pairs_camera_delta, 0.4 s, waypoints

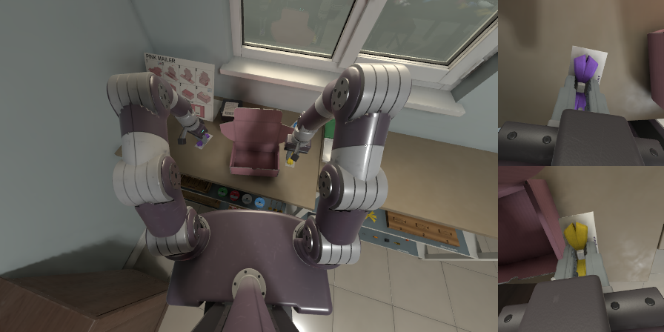R 189 -44 751, -5 45 89, 98 18 -4, 16. L -226 -130 805, 8 34 94, 86 45 -24, 18. Base. Camera 756, 0 -49 -87

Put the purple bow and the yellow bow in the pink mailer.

R: position x=-92 y=-17 z=+20 rotation rx=+1.4 ry=-4.7 rz=-3.0 grip=-16 | L: position x=+96 y=+54 z=-36 rotation rx=-2.6 ry=-4.2 rz=-14.4 grip=-7 | base forward=+0 left=+0 turn_left=+0.0
